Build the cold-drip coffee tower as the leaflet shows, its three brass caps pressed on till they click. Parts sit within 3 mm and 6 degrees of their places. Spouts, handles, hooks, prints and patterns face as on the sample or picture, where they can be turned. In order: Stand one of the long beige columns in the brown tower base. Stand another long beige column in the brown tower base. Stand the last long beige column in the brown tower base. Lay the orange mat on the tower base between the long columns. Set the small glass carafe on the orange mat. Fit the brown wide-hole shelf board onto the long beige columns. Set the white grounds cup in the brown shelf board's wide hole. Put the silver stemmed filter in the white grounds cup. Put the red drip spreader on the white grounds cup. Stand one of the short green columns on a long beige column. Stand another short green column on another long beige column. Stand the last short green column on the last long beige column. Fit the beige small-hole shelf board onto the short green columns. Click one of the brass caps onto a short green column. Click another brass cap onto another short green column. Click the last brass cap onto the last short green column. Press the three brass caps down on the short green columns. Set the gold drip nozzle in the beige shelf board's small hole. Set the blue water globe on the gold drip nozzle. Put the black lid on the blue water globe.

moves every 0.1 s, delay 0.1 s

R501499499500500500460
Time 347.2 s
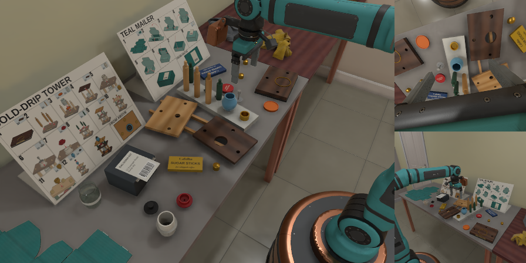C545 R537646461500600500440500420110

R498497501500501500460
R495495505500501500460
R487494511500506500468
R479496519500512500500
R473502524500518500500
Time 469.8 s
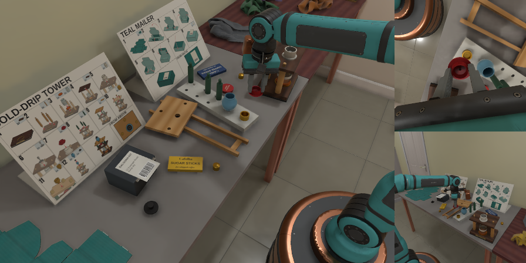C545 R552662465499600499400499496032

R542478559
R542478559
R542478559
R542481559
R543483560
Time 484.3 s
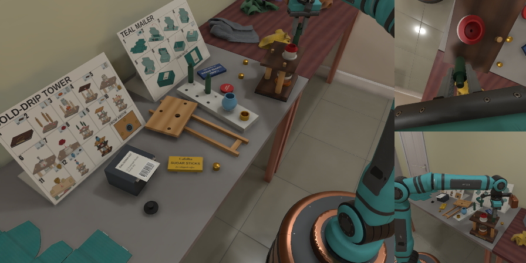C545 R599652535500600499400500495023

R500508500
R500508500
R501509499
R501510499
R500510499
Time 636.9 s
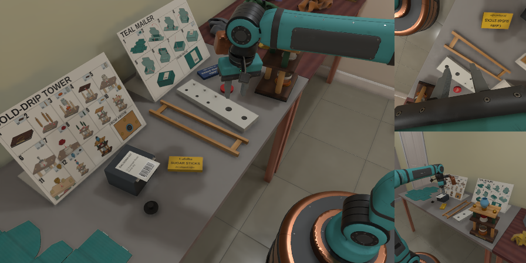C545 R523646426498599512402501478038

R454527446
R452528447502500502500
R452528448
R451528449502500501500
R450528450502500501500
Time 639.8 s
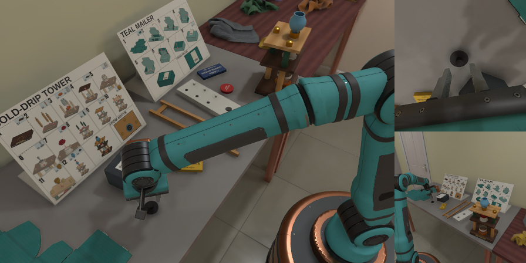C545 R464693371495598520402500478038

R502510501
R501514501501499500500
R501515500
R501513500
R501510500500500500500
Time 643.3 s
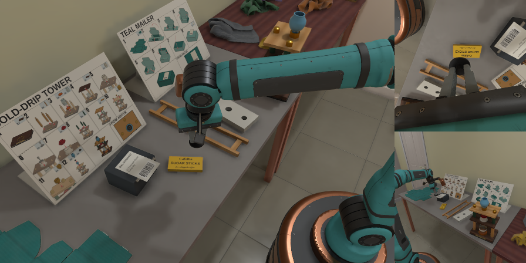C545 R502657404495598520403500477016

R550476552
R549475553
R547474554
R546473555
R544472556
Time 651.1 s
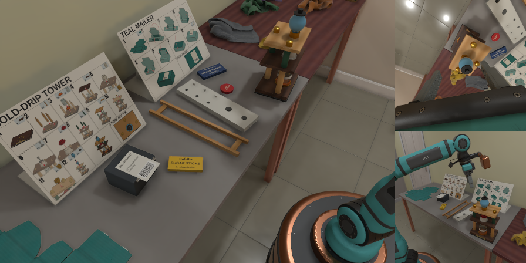C545 R598595496495598520403500478080

hold
hold
hold
hold
hold
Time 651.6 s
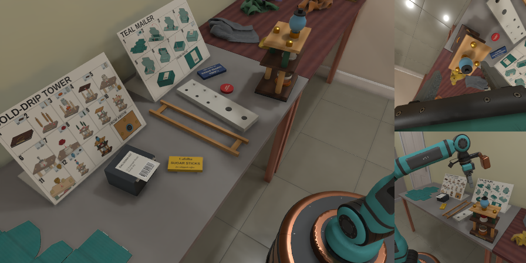C545 R598595496495598520403500478080

done
